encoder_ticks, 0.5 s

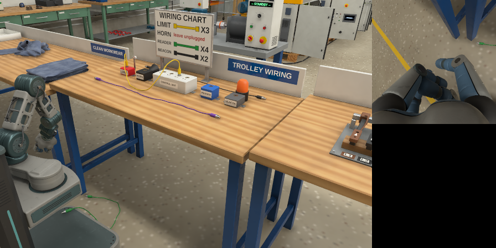R joints -104 91 33 136 -34 -6 116, 291 421 525, 12 60 -79, -15 -77 -62, 0, tips 0 22 127, 18 0 158, 0 -18 95, -17 0 157. Torso joints 281. Base. Camera -477 -1098 1468, 73 50 -46, 57 -82 0
860,3081,2423,3599,1658,1980,3368,0,0,22,127,18,0,158,0,-18,95,-17,0,157,281,0,0,2048

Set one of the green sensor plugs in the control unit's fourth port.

857,3083,2412,3597,1658,1990,3375,0,0,28,120,18,0,158,0,-23,97,-18,0,158,225,0,0,2048
